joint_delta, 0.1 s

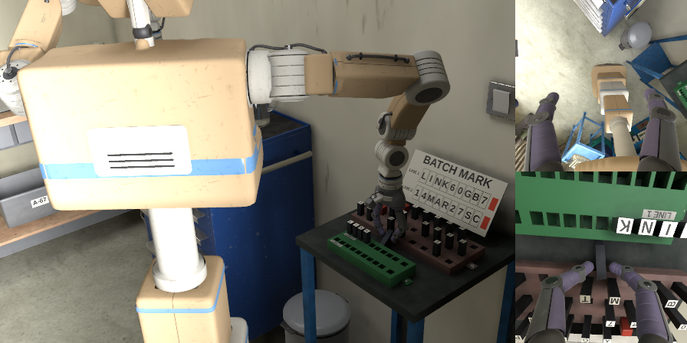R joints 73 76 -124 96 -40 -9 66, 226 -512 34, 0 0 -100, 75 67 0, 23, tips 0 -20 146, 0 20 147. L joints 126 3 -110 84 -76 37 -101, 397 99 388, 0 0 -100, 0 -100 0, 126, tips 0 75 146, 0 -74 147. Torso joints 705. Base. Camera -1059 -342 859, 89 11 -44, 9 -99 -8

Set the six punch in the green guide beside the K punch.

R500500500500500500500490t500504501i500494500 L500500500499500500500500 B500500500
